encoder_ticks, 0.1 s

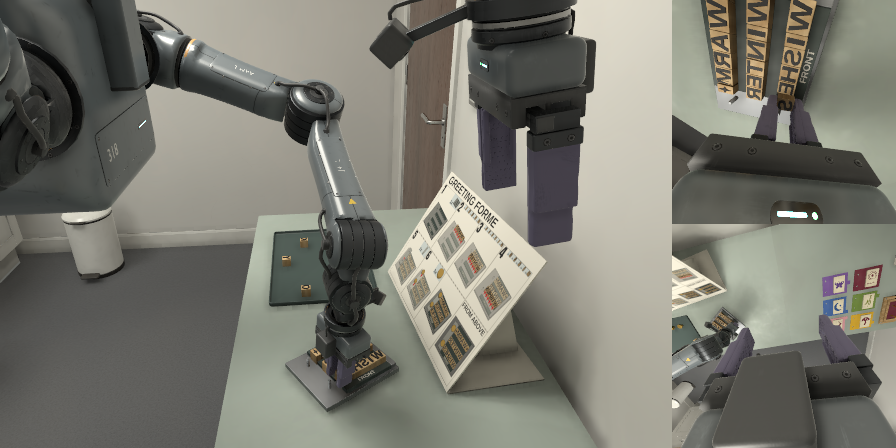R joints -26 141 33 97 -70 37 134, 512 -358 532, 15 -1 -99, -1 -100 1, 94. L joints 73 -6 -117 72 -69 -6 23, 379 -25 45, -8 12 -99, 53 -83 -14, 21. Torso joints 699. Base. Camera 348 -714 697, 4 89 -45, 100 -6 -2
1752,3657,2420,3156,1252,2473,3577,94,2874,1984,718,2870,1267,1979,2312,21,699,0,0,2048

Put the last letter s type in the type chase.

1752,3658,2420,3155,1252,2473,3576,94,2872,2013,719,2908,1303,1945,2315,12,699,0,0,2048
